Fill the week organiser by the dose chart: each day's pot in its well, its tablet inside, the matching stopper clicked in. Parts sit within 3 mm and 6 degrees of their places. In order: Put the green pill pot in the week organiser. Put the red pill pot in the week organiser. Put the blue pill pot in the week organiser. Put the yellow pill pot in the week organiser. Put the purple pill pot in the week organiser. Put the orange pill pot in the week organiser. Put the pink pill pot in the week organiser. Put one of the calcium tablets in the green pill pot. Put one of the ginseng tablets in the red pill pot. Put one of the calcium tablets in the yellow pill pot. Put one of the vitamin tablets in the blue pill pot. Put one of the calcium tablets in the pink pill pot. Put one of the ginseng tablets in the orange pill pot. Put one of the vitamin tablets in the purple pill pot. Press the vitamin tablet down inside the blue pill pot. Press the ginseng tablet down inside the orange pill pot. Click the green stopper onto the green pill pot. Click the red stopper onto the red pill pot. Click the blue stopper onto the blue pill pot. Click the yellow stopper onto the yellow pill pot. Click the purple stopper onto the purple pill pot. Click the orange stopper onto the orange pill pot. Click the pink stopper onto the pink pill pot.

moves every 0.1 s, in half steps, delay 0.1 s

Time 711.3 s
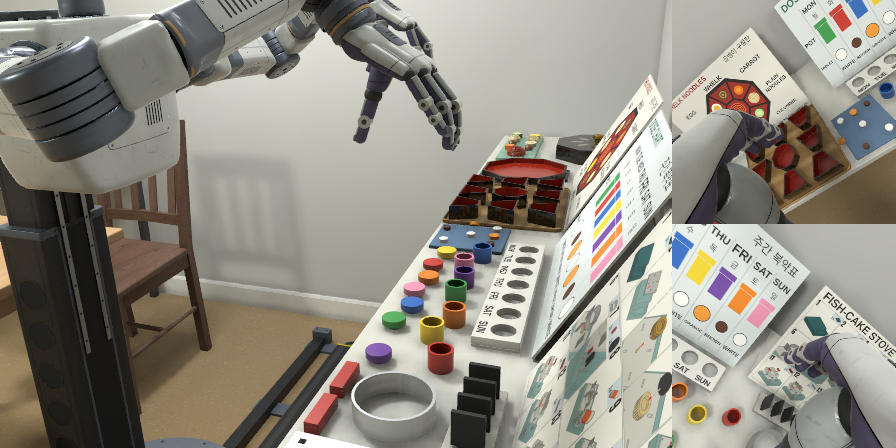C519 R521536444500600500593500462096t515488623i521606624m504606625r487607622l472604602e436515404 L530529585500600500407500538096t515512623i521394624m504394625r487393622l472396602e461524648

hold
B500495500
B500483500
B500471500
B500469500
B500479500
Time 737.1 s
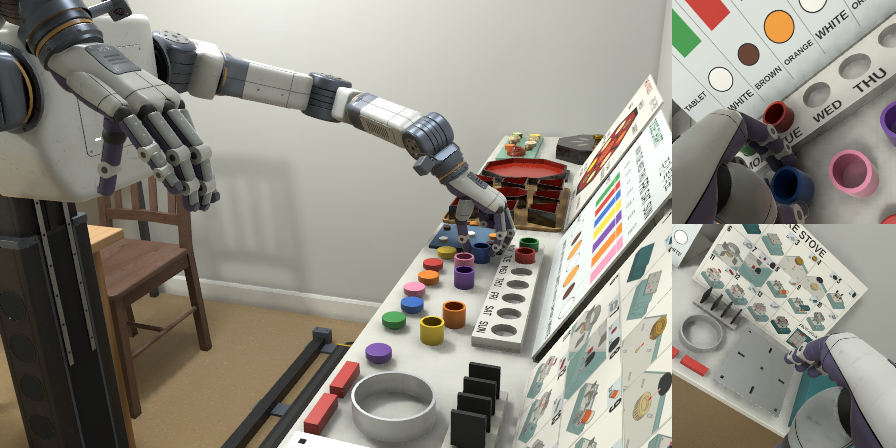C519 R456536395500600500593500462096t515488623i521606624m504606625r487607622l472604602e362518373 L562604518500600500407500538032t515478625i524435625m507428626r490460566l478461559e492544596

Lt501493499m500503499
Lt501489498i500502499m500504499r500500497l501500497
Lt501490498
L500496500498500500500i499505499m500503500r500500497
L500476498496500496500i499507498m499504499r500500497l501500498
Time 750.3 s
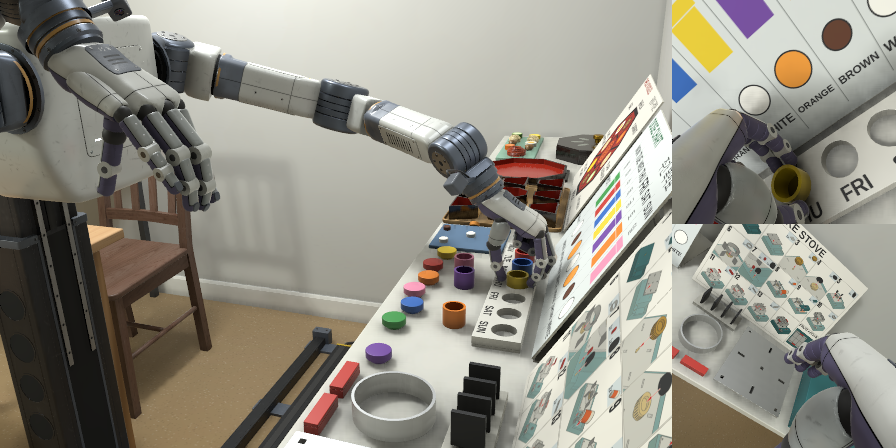C519 R456536395500600500593500462096t515488623i521606624m504606625r487607622l472604602e363519373 L568603483499600499407500538033t515478624i524431626m507429625r490457556l478458551e500544561

Lr500500504l501503503
L500496500t500503500i500495500m500496500r500501505l500501504
L498478502r500503505l500501503
L492462505t500502500r500503504l500501506e507478517
L471466514r500501504
L448482526r500500502
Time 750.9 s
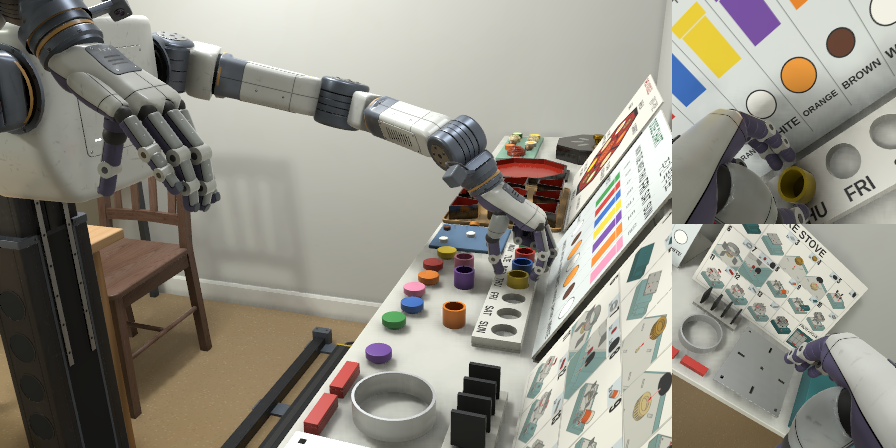C519 R456536395500600500593500462096t515488623i521606624m504606625r487607622l472604602e362519373 L568599483499600499407500538041t515481624i524425626m507425625r490460562l478461555e501542563

L429492536r500500502
L423498538500500500500r500500502
L435502531
L458504520
L479504510
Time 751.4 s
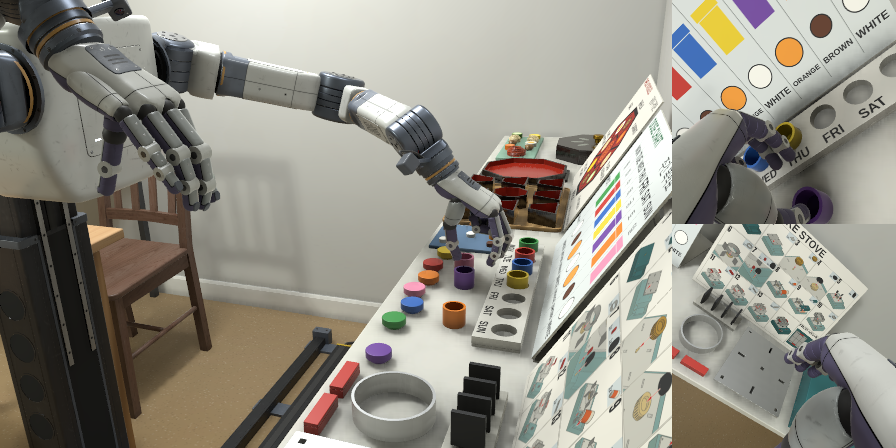C519 R456536396500600500593500462096t515488623i521606624m504606625r487607622l472604602e362519373 L550596492500600499407501537041t515481624i524425626m507425625r490460566l478461559e498543581

Ll501500500e500496504
hold
L500500498
hold
hold
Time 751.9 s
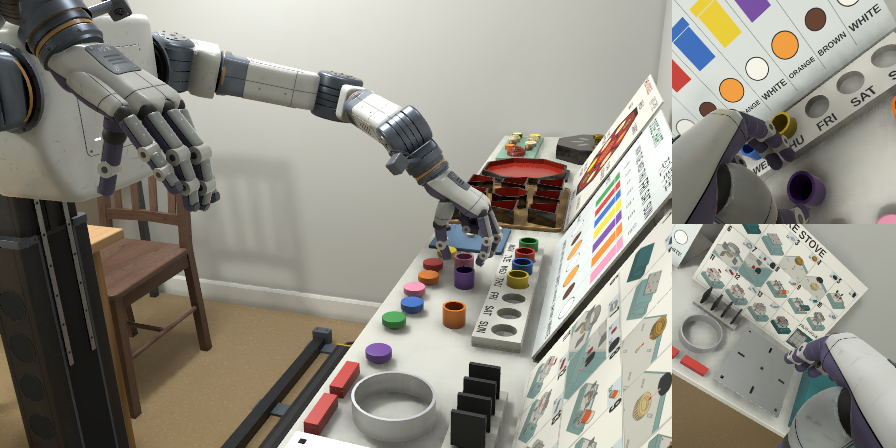C519 R456536395500600500593500462096t515488623i521606624m504606625r487607622l472604602e362518373 L548597493500600499407500537041t515481624i524425626m507425625r490460566l479461559e498542581

L500514500
L500528500
L500534500
L500530500i500502500
L500520500t500495499i499504499m500502499r500500499
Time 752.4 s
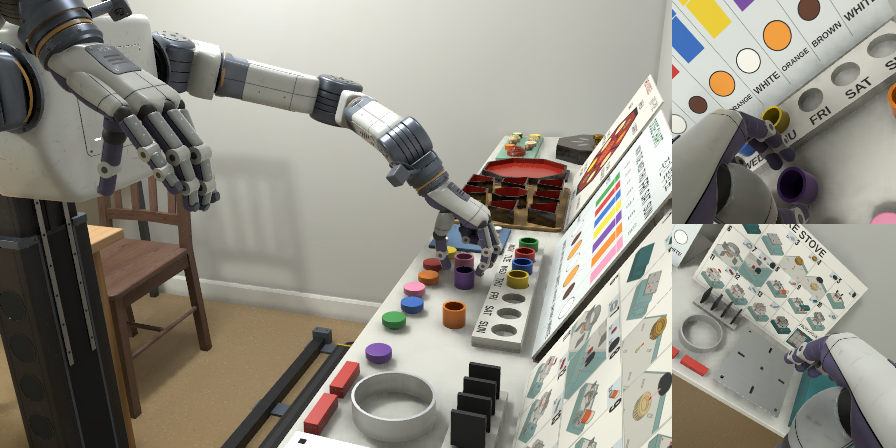C519 R456536395500600500593500462096t515488623i521606624m504606625r487607622l472604602e362518373 L548602492500600499407500537041t515481624i524425626m507425625r490460566l479461559e498544581

L500510500t500497500i500503500m500503500r499500500
Lt500494499i499503499r500500499
Lt500500501i501500500r500500501
Lt500496500i500503500m500502500r500500499
Lt500498500i500503500m500504500r500500501
Lt500496500i500504500m500505500
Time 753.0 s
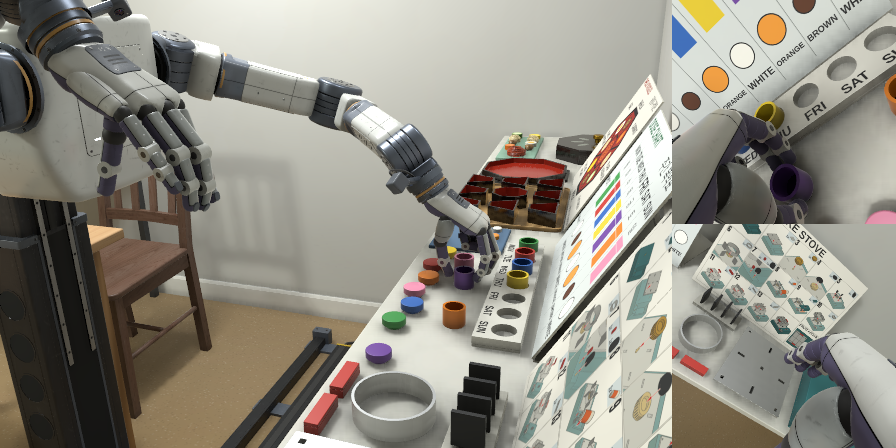C519 R456536395500600500593500462096t515488623i521606624m504606625r487607622l472604602e362518373 L548604492500600499407500538033t515477624i524429625m507428625r490460566l479461559e497546580

Lt500499500i500505500m500502500
Lt500501500m500499500
Lt500499500i499500500m500501500
Lt501491498i499502499m500505499r500500498
Lt501484497i499504499m499508498r500500497l500500498
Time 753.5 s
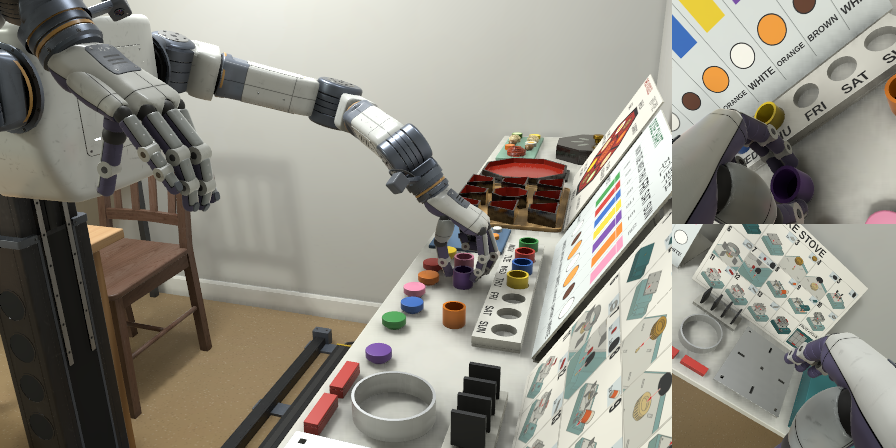C519 R456536395500600500593500462096t515488623i521606624m504606625r487607622l472604602e362518373 L548604492500600499407500538030t515477624i524434626m507430625r490460567l479461559e497546580

L500498500500500498500t501487497m499506498l501500497
L500478498499500494500t501487497i500506499m500507498r500500497
L505458492497500490500t500488497r500500497l501499497e506480504
L519460469495500488500i499507498r500500497
L533478447493500483500t500487497r500500497l500500498
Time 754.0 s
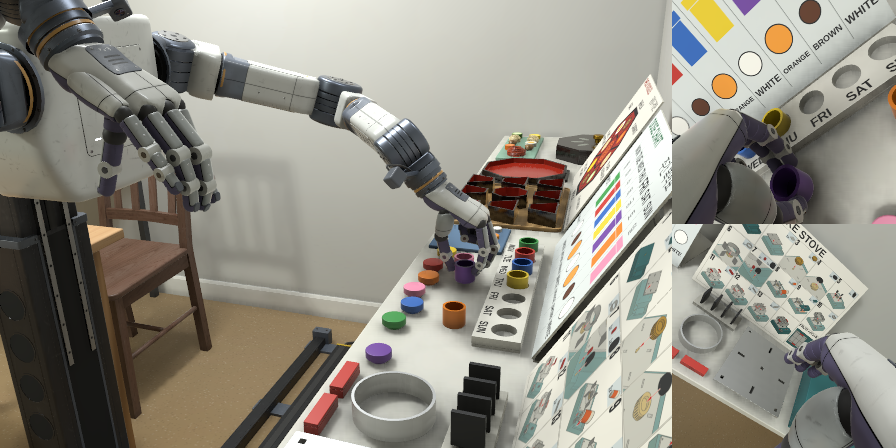C519 R456536395500600500593500462096t515488623i521606624m504606625r487607622l472604602e362518373 L549600492504600498407504537026t516474624i524433626m507431626r490460563l479461556e498544581

L544494428492500481500t501486496m499508497r500500497l500500498
L549500420492500479500t501485496i499507498m499509497l500500498
L540502431493500483500t501483496i499508498r500499497l500499498
L528502450495500488500
L516500475497500492500l500499499
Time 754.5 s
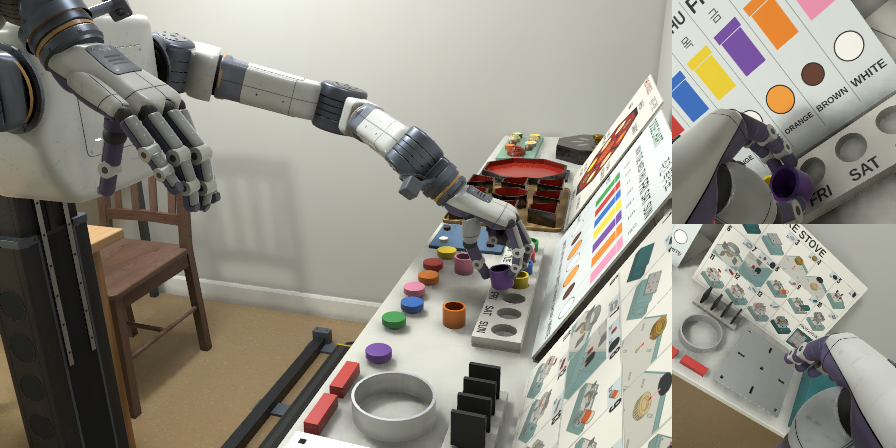C519 R456536395500600500593500462096t515488623i521606624m504606625r487607622l472604602e362519373 L560597475519598492409520537026t515474624i523434625m506432625r490460559l479460553e499546566

Lt501483495r500499499l500499499
hold
hold
L498508498r499499499l500499499
L498514496
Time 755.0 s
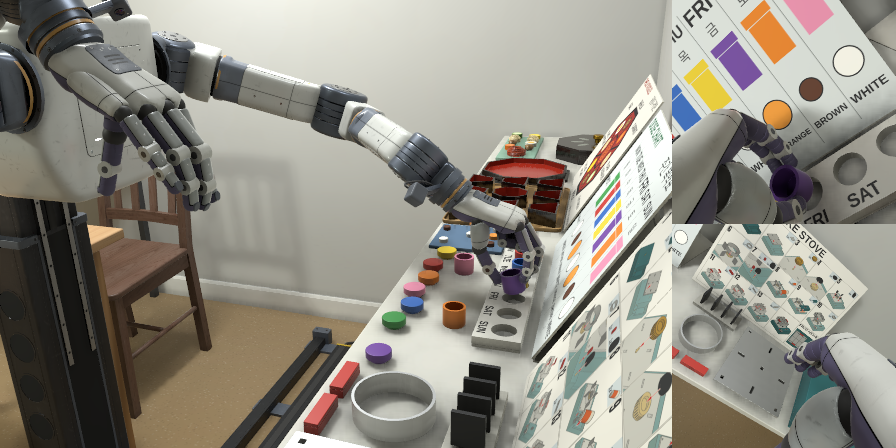C519 R456536395500600500593500462096t515488623i521606624m504606625r487607622l472604602e362519373 L562597471522597491410524536026t515474624i523434625m506432625r490459557l478459551e499547562

L498514498
L500508500
L500506502502500504500
L500506500503500508500
L504506498507500515500
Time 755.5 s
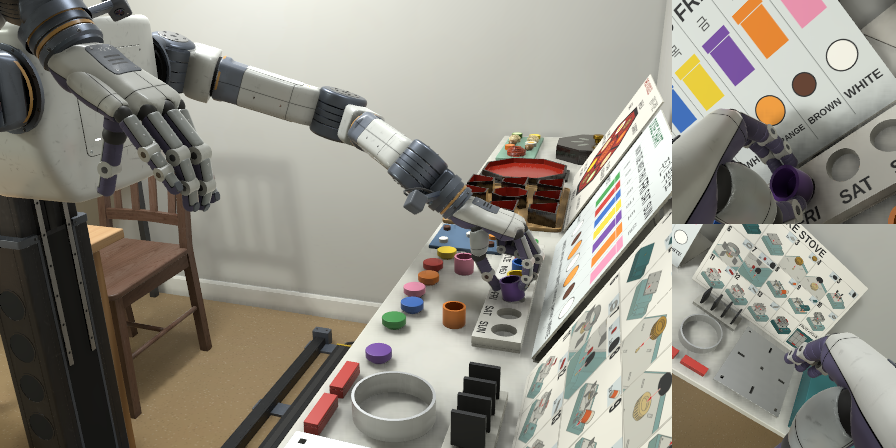C519 R456536395500600500593500462096t515488623i521606624m504606625r487607622l472604602e362519373 L562600471521597491410523537026t515474624i523434625m506432625r490458556l478458551e499548562

L506506497508500519500e506480472
L508508497508500521500
L508508497508500521500
L506508497507500517500
L504508496505500510500
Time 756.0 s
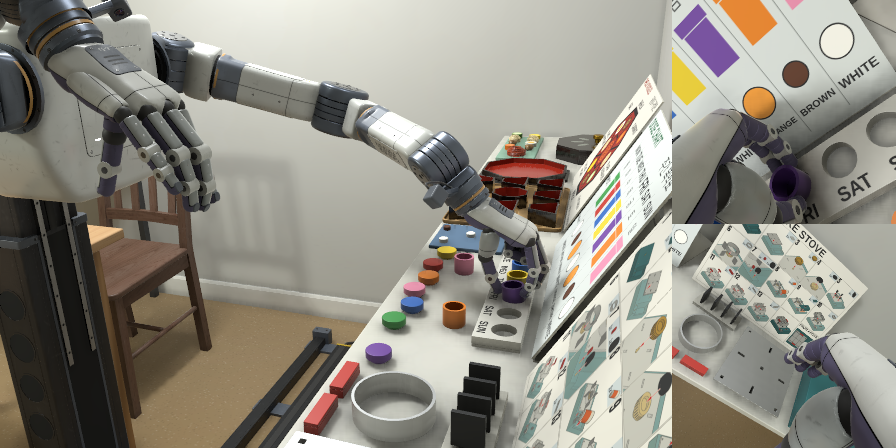C519 R456536395500600500593500462096t515488623i521606624m504606625r487607622l472604602e362519373 L563602471503600499407504538026t515473624i523434625m506431625r490458556l478458551e500545553

hold
L500502500500500502500
hold
hold
Lt500488497i499506498m500507497r500499500
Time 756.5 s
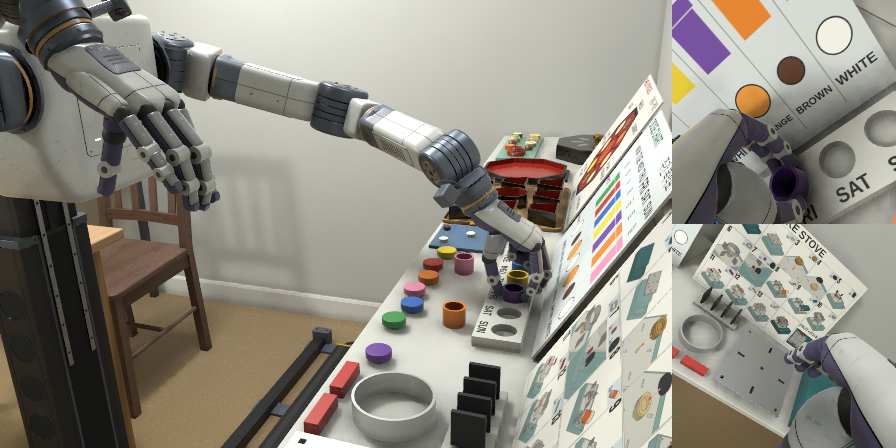C519 R456536395500600500593500462096t515488623i521606624m504606625r487607622l472604602e362519373 L563603470500600500407500538026t515474624i523434625m506432625r490458556l478458551e500544552

Lt500496499i500502499m500502499
Lt500501500i500499500m500499500r500501500
Lt500503500i500497500m500497500r500501500
L500500500i500497500m500497500
hold
L500496500t500505500i500494500m500496500r500500502l500501501
L496478498r500500504l500501503
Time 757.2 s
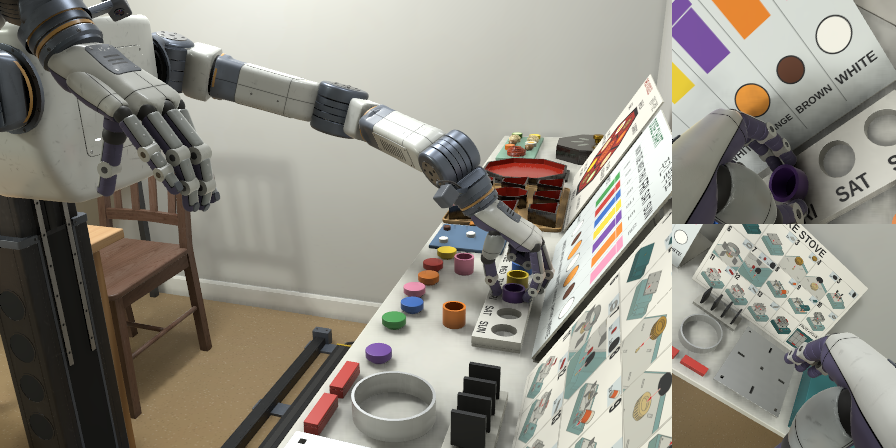C519 R456536395500600500593500462096t515488623i521606624m504606625r487607622l472604602e362519373 L563603470500600500407500538033t515477624i524430625m506428625r490458556l478458551e500544552

L488460495r500501503l501502506
L461464485r500501506l500501504
L434480472
L413494462r500500504l500500502e500500500
L407500460r500500502
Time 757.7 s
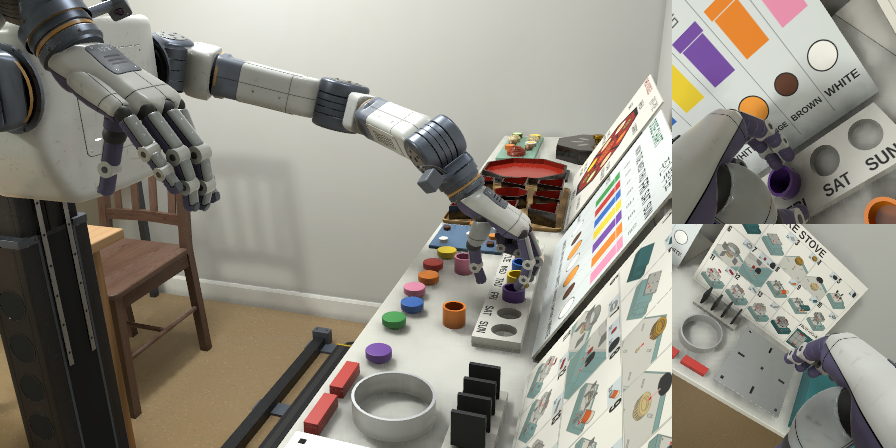C519 R456536395500600500593500462096t515488623i521606624m504606625r487607622l472604602e362519373 L556597467500600500407500538041t515481624i523425625m506425625r490460563l478460556e500543554

L424502469r500500502
L450504480r500500502l501500502
L475504490
hold
Ll500501501
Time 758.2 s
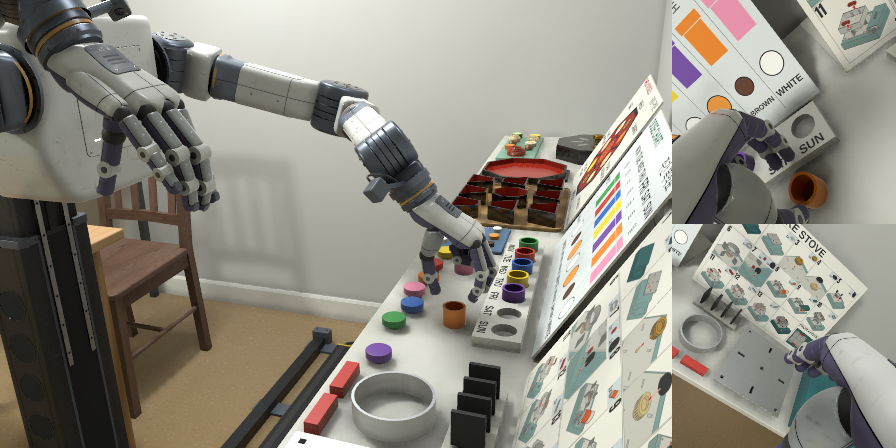C519 R456536395500600500593500462096t515488623i521606624m504606625r487607622l472604602e363519373 L539597460500600500407500538041t515481624i523425625m506425625r490460566l479460558e500544552

hold
L500502500
L500514500
L500526500
L500532500
L500528500t500497500i500503500m500503500
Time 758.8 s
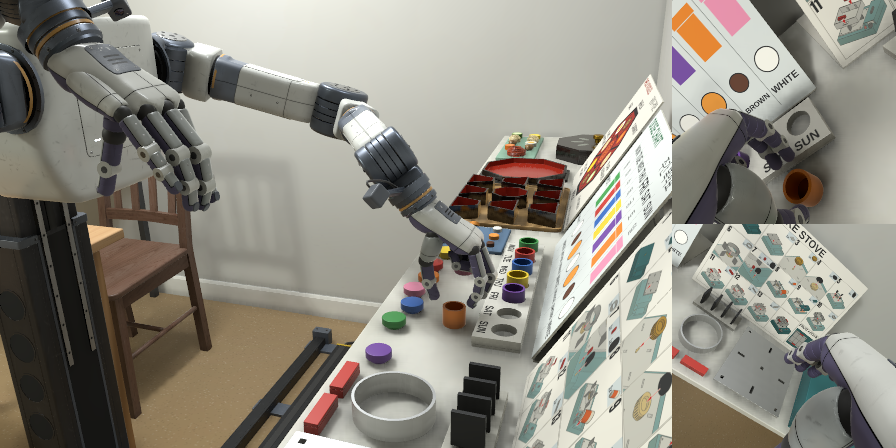C519 R456536395500600500593500462096t515488623i521606624m504606625r487607622l472604602e363519373 L539601460500600500407500538041t515481624i523425625m506425625r490460566l478461559e499546551

L500520500t501495500i500502500m500502500
L500510500t500497500i500503500m500503500
Lt500494499i500502500m500503499r500500499
Lt500501500i500499500m500501500r500501500
L500500500t500495499i500502500m500502499r500500499l501500499
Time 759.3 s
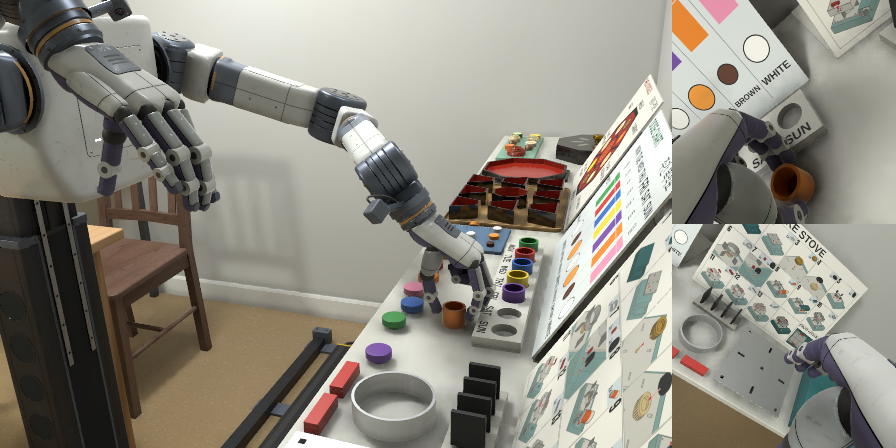C519 R456536395500600500593500462096t515488623i521606624m504606625r487607622l472604602e363519373 L539604460500600500407500538032t515476624i523428625m506429625r490460566l478461559e498548551

Lt500498500i500504500m500504500r500500501l501500500
Li500504500
Lt500503501i500504501m500499501
Li500504500
Li500505500
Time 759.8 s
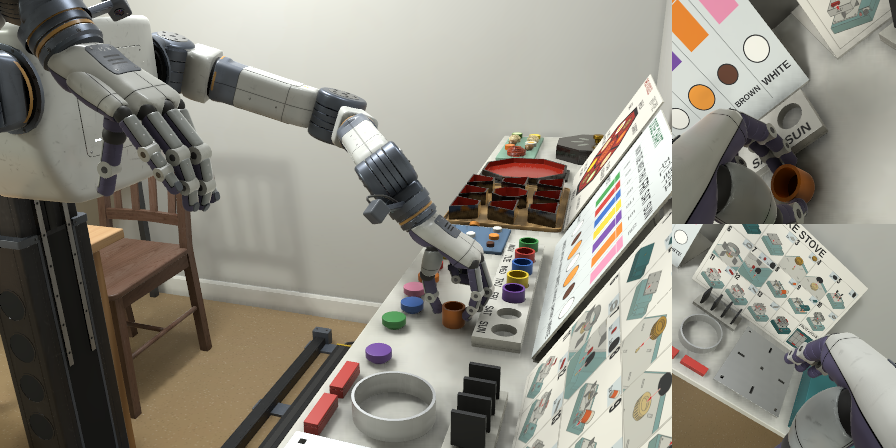C519 R456536395500600500593500462096t515488623i521606624m504606625r487607622l472604602e363519373 L539604460500600500407500538031t515477624i524432626m506430625r490460566l479461559e498548551

hold
Lt500493499i500503499m500503499r500500499
Lt501489498i500503499m500505499r500500497l500500498
hold
L500496500i499505499m500503499r500500497l501500497
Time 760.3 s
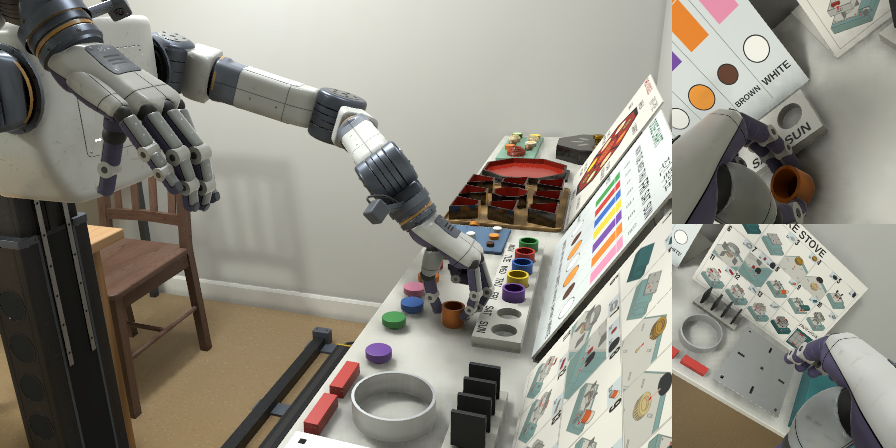C519 R456536395500600500593500462096t515488623i521606624m504606625r487607622l472604602e363519373 L539604460500600500407500538028t515475624i524434626m506431625r490460565l479461558e498548551

L500480500499500494500t501491498i499507498m500504499r500500497
L504464500495500490500t501489498i499508498m500505499r500500497l501499497
L520464500493500485500r500500497e507482511
L540474499493500485500t502488497m500505498r500500497l500500498
L562488497494500481500i498507498r500500497l500500498
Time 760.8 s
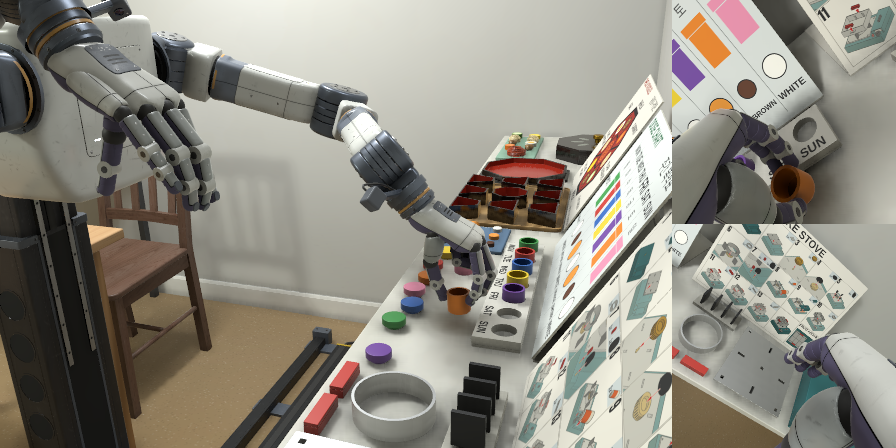C519 R456536395500600500593500462096t515488623i521606624m504606625r487607622l472604602e363519373 L542598460508600496408509538027t515475624i524435625m506432625r490460561l479460555e499546553

L572498498492500479500l500500498
L560504497493500483500t502487497i498508498r500499498
L544502498495500488500t502485497l500499499
L522500498t502487497r500499498l500499499
Lt501488497i499508498m500504499r499499499
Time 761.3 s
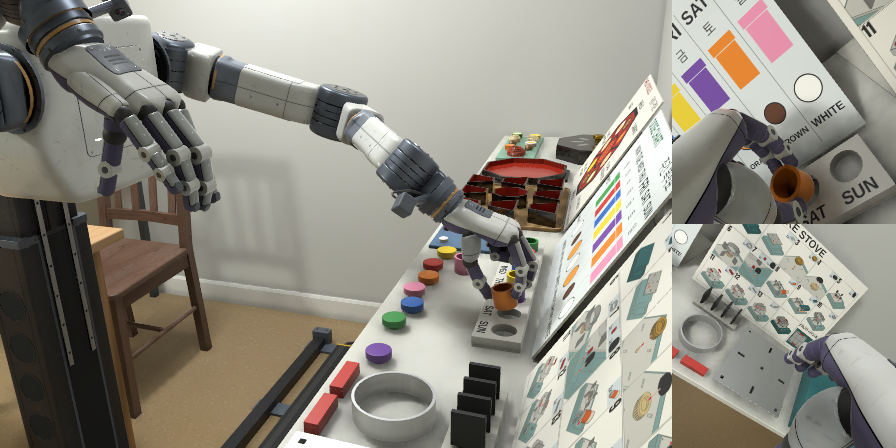C519 R456536395500600500593500462096t515488623i521606624m504606625r487607622l472604602e362519373 L557597459522597491410523537026t515475624i524434626m506432625r490459558l479460552e499546552

L500500500498500498500l500499499
Lr499499499
hold
L500502500
L502506498r500498499
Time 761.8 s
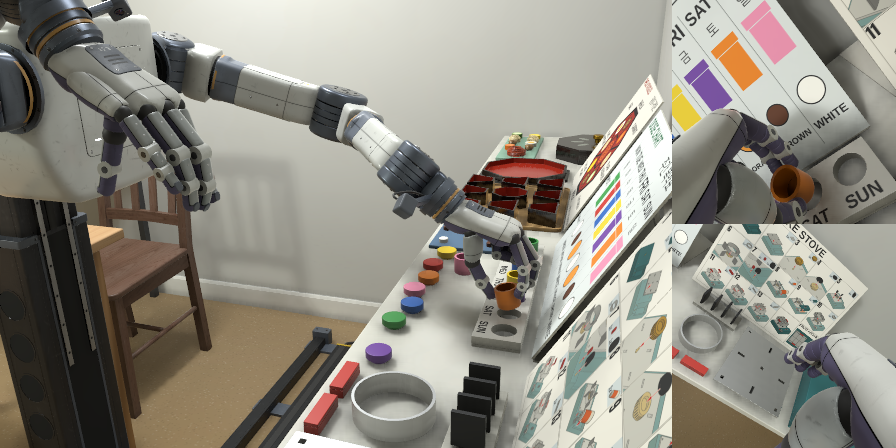C519 R456536395500600500593500462096t515488623i521606624m504606625r487607622l472604602e362519373 L558597459523597491410525537027t515475624i524434626m506432625r490458556l478459551e499546552

L502512498498502502500
L500512500
L500510502
L500506500502500502500
L500506500503500506500
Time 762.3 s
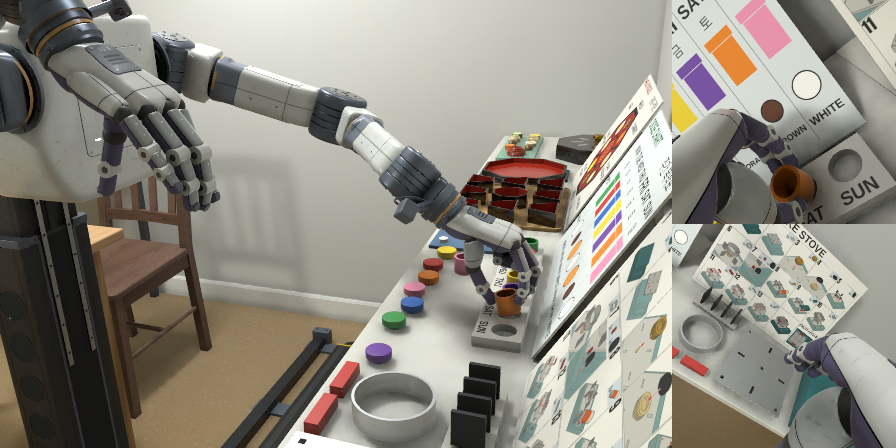C519 R456536395500600500593500462096t515488623i521606624m504606625r487607622l472604602e362519373 L558600459521597490410523537027t515475624i524434626m506432625r490457556l478459551e498548552

L504506498507500515500
L506506497508498519500
L508506497508498521500e501480468
L508508497508500521500
L508508497507500517500
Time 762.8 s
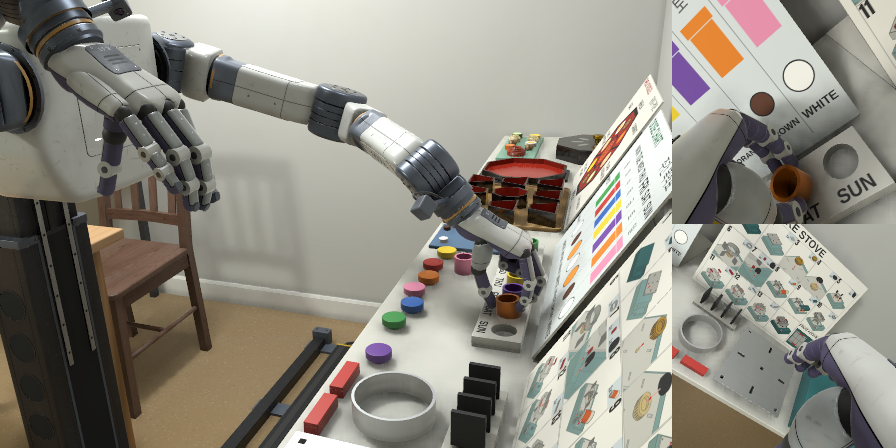C519 R456536395500600500593500462096t515488623i521606624m504606625r487607622l472604602e362518373 L559602459505600497408506538027t515475624i524434626m506432625r490457556l478459551e498544545

L502510496505500512500
hold
hold
Lt503488498
hold
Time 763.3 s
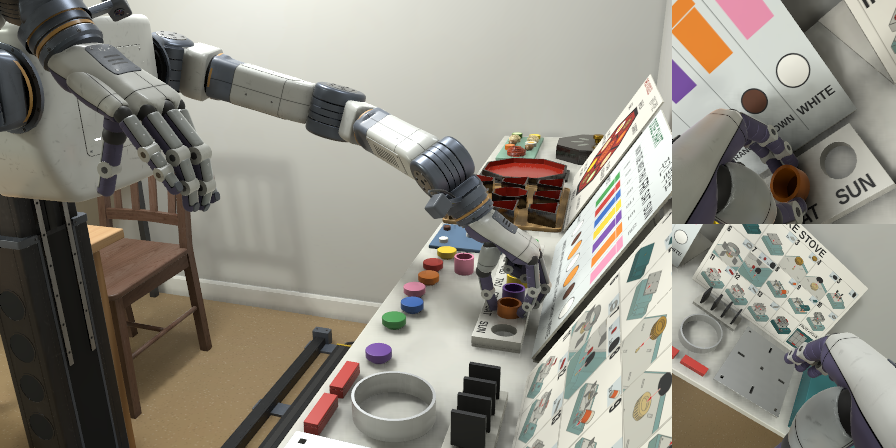C519 R456536395500600500593500462096t515488623i521606624m504606625r487607622l472604602e362518373 L559603458500600499407500538027t515475624i524434626m506432625r490457556l478459551e498544542

Lt502491499i499506499m500504499
Lt500497499i500502499m500501499
Lt499501500i500499500m500499500
Lt499503499i500497500m500496500
Li500497500
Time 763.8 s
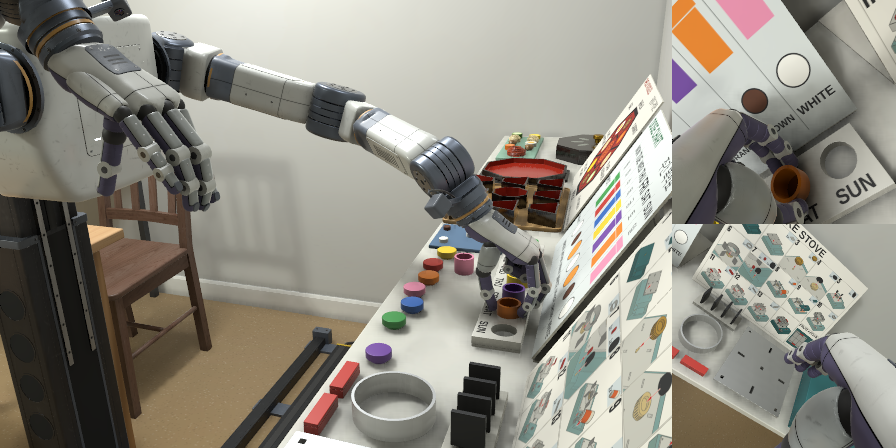C519 R456536395500600500593500462096t515488623i521606624m504606625r487607622l472604602e362518373 L559603458500600499407500538029t515477625i524433626m506431625r490457556l478459551e498544542

hold
L500496502t500504500i500493500m500497500r500502502l500501501
L500478504m500497500r500501504l500501503
L499460512r500502507l501503504
L495464538l501501506
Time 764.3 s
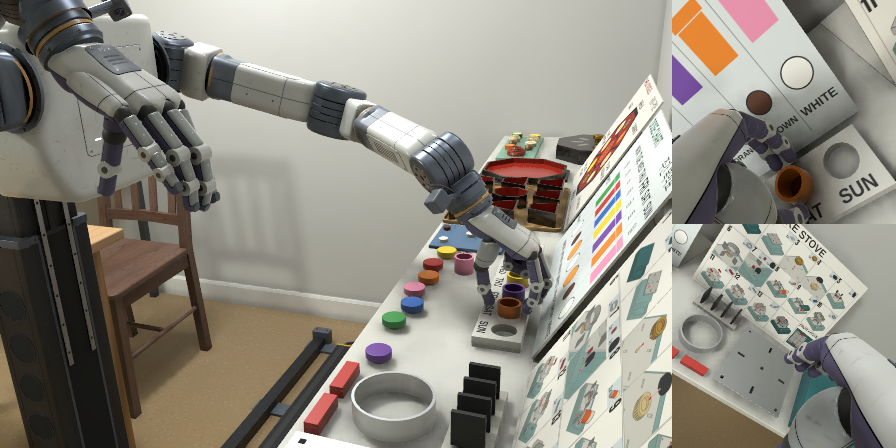C519 R456536395500600500593500462096t515488623i521606624m504606625r487607622l472604602e362518373 L559600459500600499407500538040t515481624i524426626m506426625r490458558l478460553e498543543

L490482569r500501503l500500504
L488496595r500500502l500500503e511496605
L485500605r500500502l500500502
L483500609
L483500609502502502500r500500502l501500501
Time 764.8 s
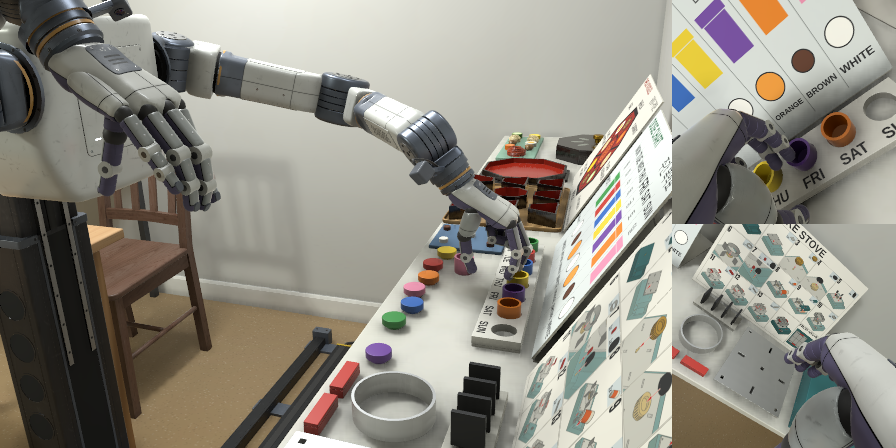C519 R456536395500600500593500462096t515488623i521606624m504606625r487607622l472604602e362518373 L556597480500600499407501538041t515482624i524425626m506426625r490459564l478461558e501541564

L483500607
L483500601502500500500r500501501
L487502577e482488571
L493504554
L498504524
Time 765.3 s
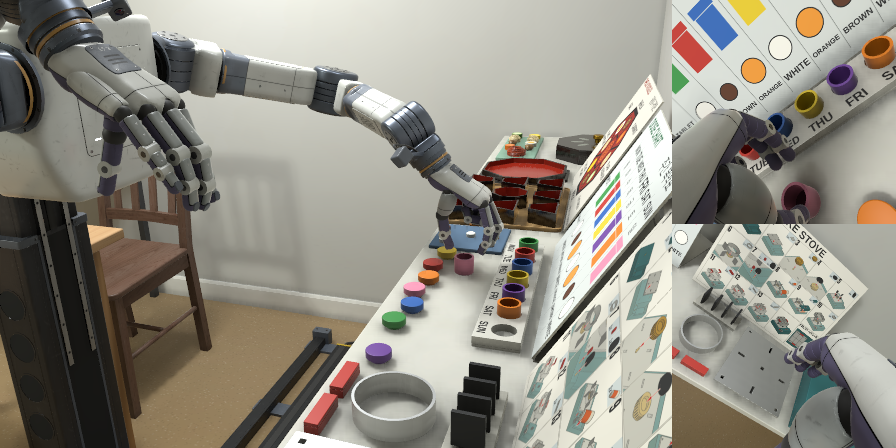C519 R456536396500600500593500462096t515488623i521606624m504606625r487607622l472604602e362518373 L551597505501600500407501538041t515482624i524425626m506426625r490460566l479461559e496540590

hold
L500500500
hold
L500502502
L500514500
L500526500
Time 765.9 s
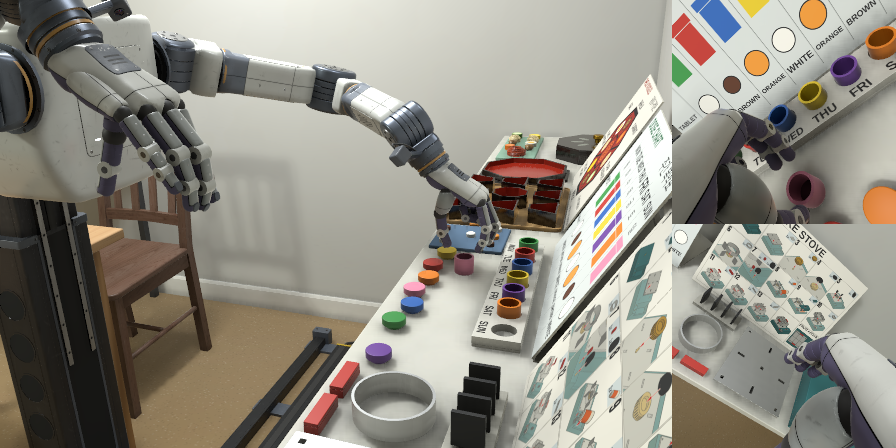C519 R456536395500600500593500462096t515488623i521606624m504606625r487607622l472604602e362519373 L551597507500600500407500538041t515482624i524425626m506426625r490460566l479461559e495540593

L500532500
L500528500t500497500i500503499m500503500
L500520500t501496500m500502500
L500510500t500497500i500503500m500502500
Lt500495500i499502500m500502500
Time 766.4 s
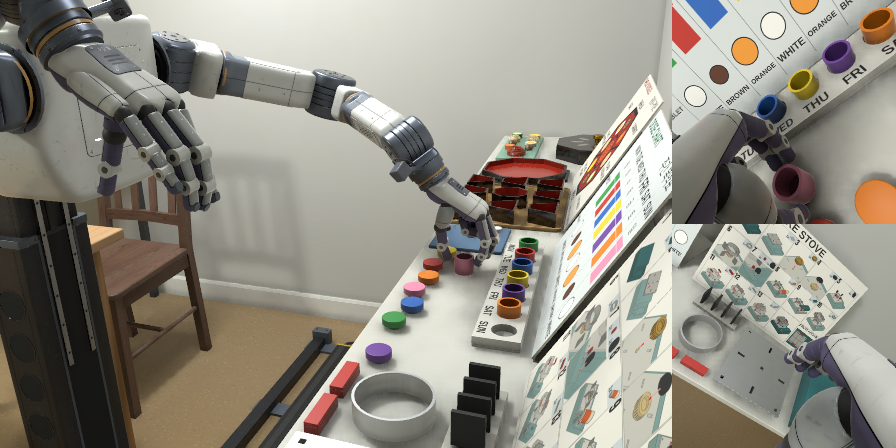C519 R456536395500600500593500462096t515488623i521606624m504606625r487607622l472604602e362519373 L551604507500600500407500538037t515480624i524427625m506427625r490460566l479461559e495543592

Lt500501500i500499500m500499500
Lt500495500i500502500m500503500r500500499
Lt500497500i500504500m500504500r500500501
Li500504500
Lt500501500i500504500m500499500r500500501
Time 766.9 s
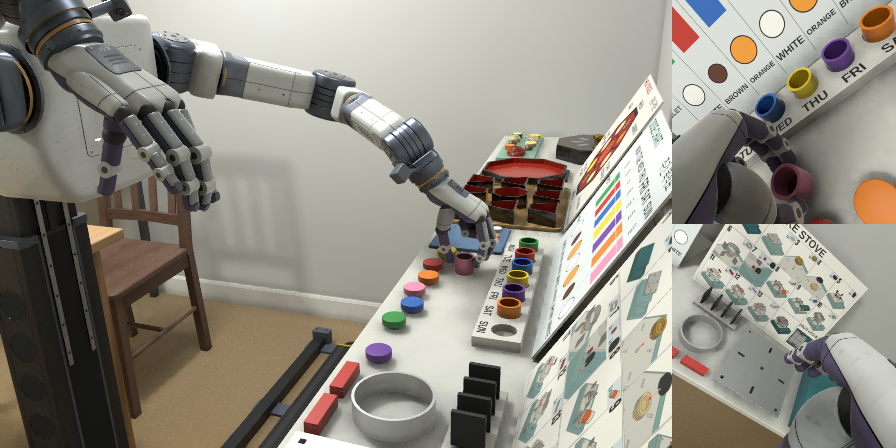C519 R456536395500600500593500462096t515488623i521606624m504606625r487607622l472604602e362519373 L551604507500600500407500538030t515475624i524431625m506430625r490460566l479461559e495543592

Lt500499500i500499500m500501500
Lt501493499i499502500m500503499r500500499
Lt501486497i499505499m500507498r500500497l500500497
Lt501488497m500506498
L500496500t501489497i500506498m500507498r500500497l501500497
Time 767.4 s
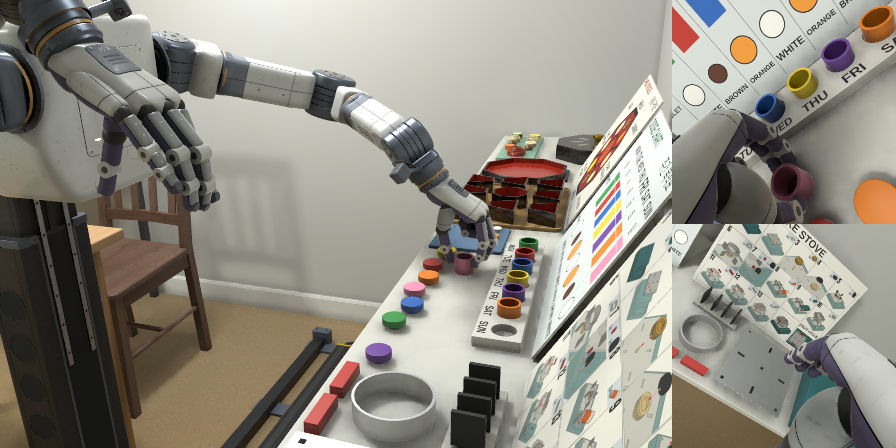C519 R456536395500600500593500462096t515488623i521606624m504606625r487607622l472604602e362519373 L551604507500600500407500538028t515474624i523432625m506431625r490460565l479461558e495543592

L500476500500500498500t501489497i499506498r500500497l501499498
L500452498498500496500r500500497l501499498
L499438486497500494500t501487497i499506499r500500497l500500498
L499440470497500494500r500500497l500500498e511478487
L499462440499500494500m499507498l500500498e518488459
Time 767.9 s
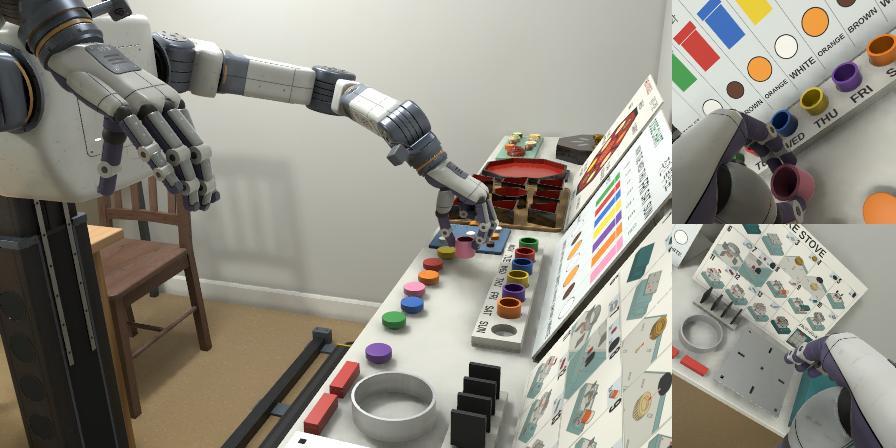C519 R456536395500600500593500462096t515488623i521606624m504606625r487607622l472604602e362519373 L551594505504600498408504538027t515474624i523432625m507431625r490460560l479460554e495541593

L501484414499500492500r500499497l500499498e522502432
L501498396497500492500t501485497i499507499m500508498e519514415
L501500394495500492500t501485496i499507498l500499499e516516409
L501500394495500490500r500499499l500499499e512512407
L501502398497500490500t501484496i499508498m499509497e506510406
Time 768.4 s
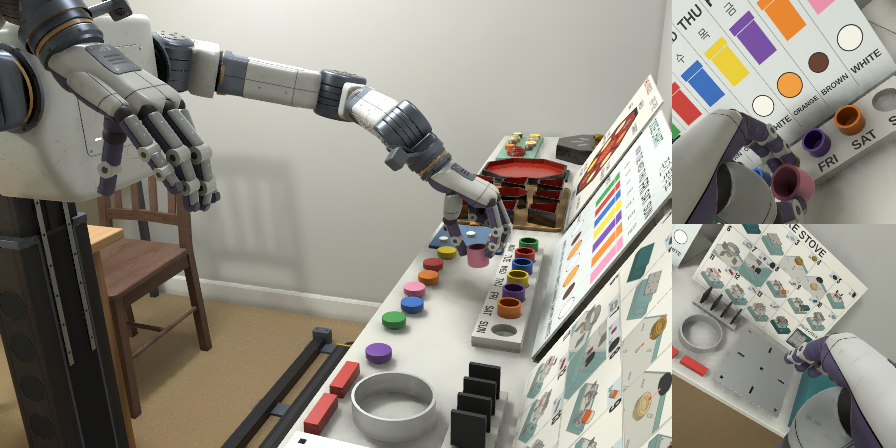C519 R456536395500600500593500462096t515488623i521606624m504606625r487607622l472604602e362518373 L552591481510599495408511538027t515474624i523432625m507432625r490459557l479459552e500541575

L501500396497500490500r499499499e500508404
L499500394497500490500r499499499e494508403
L501504400495500490500e490508407
L500512410495500492500e485508414
L499526440497500494500
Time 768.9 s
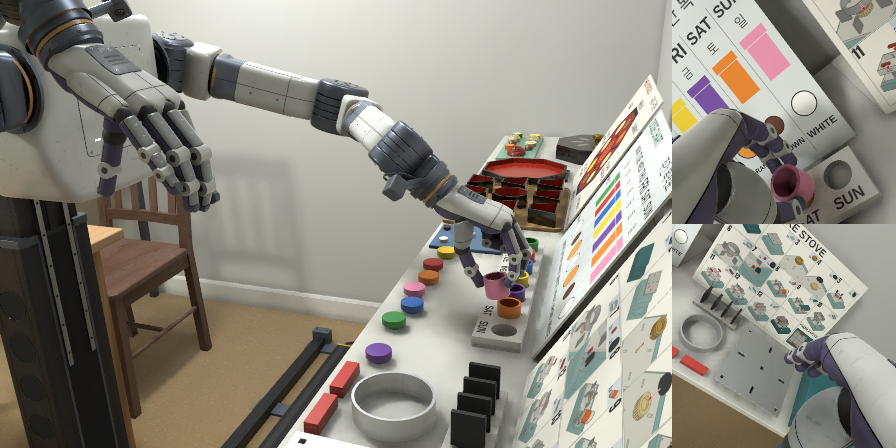C519 R456536395500600500593500462096t515488623i521606624m504606625r487607622l472604602e363519373 L553592454519598492409520537026t515474624i523433625m506432625r490458556l478458551e500543550

L499538468499500494500
L501528490498500496500
L500512498
hold
hold
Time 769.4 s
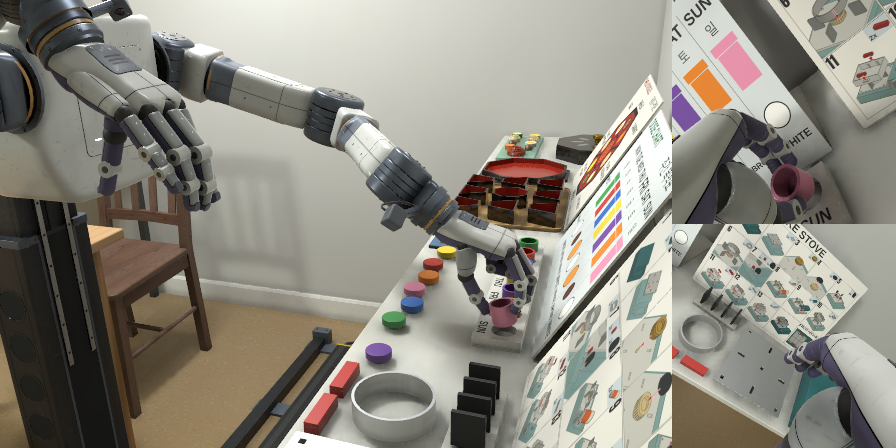C519 R456536395500600500593500462096t515488623i521606624m504606625r487607622l472604602e363519373 L553597447522597491410524537026t515474624i523433625m506432625r490458556l478458551e497546541

L500506500500500498500
L500512500502500498500
L498512500
L498508500t500484496r500499500
L498508502502500504500
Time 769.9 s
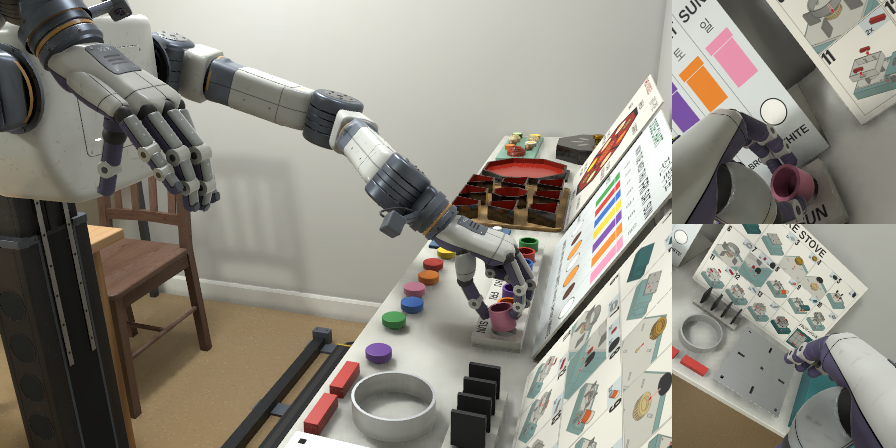C519 R456536395500600500593500462096t515488623i521606624m504606625r487607622l472604602e362519373 L552599447523597492410524537026t515474624i523433625m506432625r490458556l478458551e496547540

L500508500503500508500
L504506498505500512500
L506508497508500519500
L506508497510500523500
L508508497508500521500
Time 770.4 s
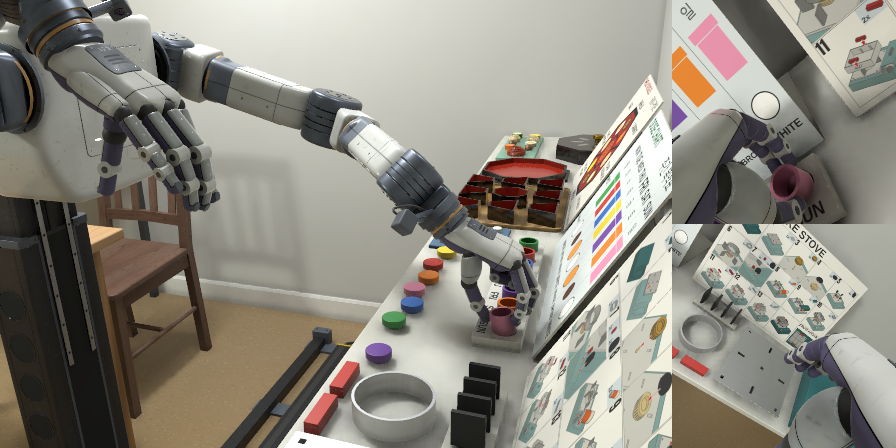C519 R456536395500600500593500462096t515488623i521606624m504606625r487607622l472604602e362519373 L553601447512599496408512538026t514473624i523433625m506432625r490457556l478458551e496546537

L506508497507500517500
L502508498505500510500
hold
L500502500500500502500
hold
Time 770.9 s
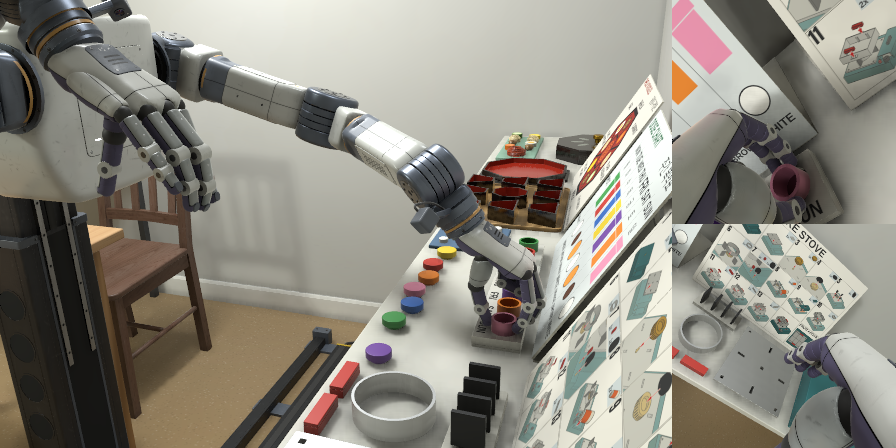C519 R456536395500600500593500462096t515488623i521606624m504606625r487607622l472604602e362519373 L554603447501600501408501538026t514473624i523433625m506431625r490457556l478458551e494545530

hold
Lt501488497i500505499m500507498
Lt500496499i500502499m500502499
Lt500501500i500499500m500499500
Lt500503500i500497500m500497500
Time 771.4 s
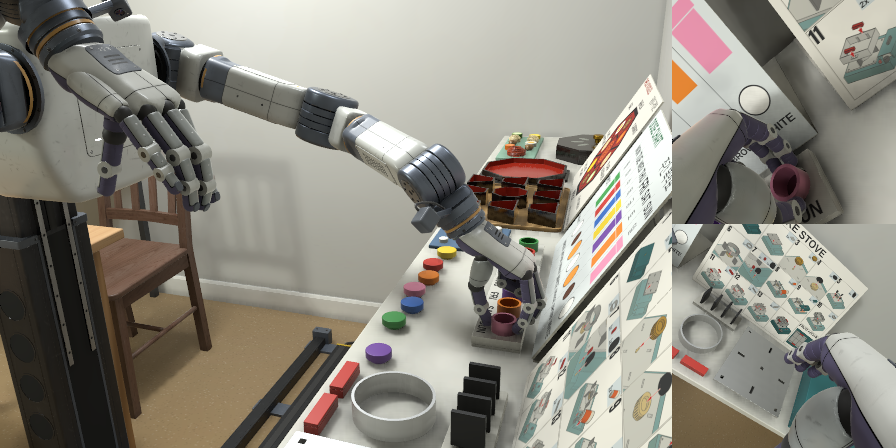C519 R456536395500600500593500462096t515488623i521606624m504606625r487607622l472604602e362519373 L554603447501600501408500538028t514474624i524432625m506431625r490457556l478458551e494545530

Lt500503500i500497500m500497500
hold
L500496500m500499500r500501502l500501501
L500480500t501501500m500501500
L494462503r500502506l501502505
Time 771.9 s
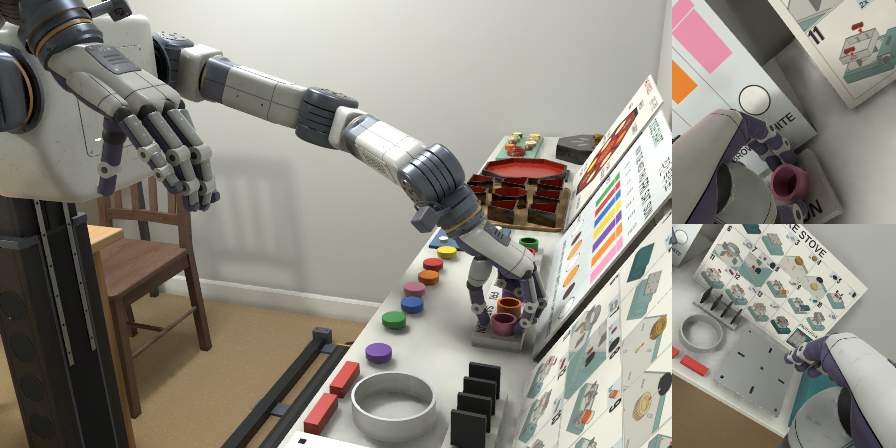C519 R456536395500600500593500462096t515488623i521606624m504606625r487607622l472604602e362519373 L553603447501600501408500538034t514477624i524429625m506428625r490458557l478459552e494545531

L475452510498500498500r500501504l501501504
L456452518l501502504e522484552
L444458525498500498500r500500502l501501503e521486556
L442466525498500498500r500500502
L454478518r500500502l500500502
